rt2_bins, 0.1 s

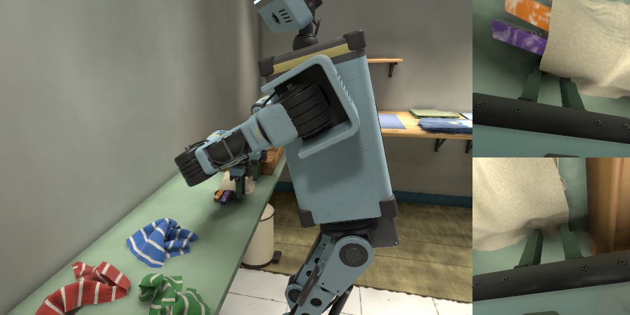R 269 -290 14, 1 1 -100, 0 -100 -1, 29. L 285 -106 17, 0 0 -100, -1 -100 0, 29. Base. Camera -40 988 548, 28 -90 -32, -96 -28 -3

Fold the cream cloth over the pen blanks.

0 128 128 127 128 128 128 188 128 128 128 128 128 128 187 128 128 128
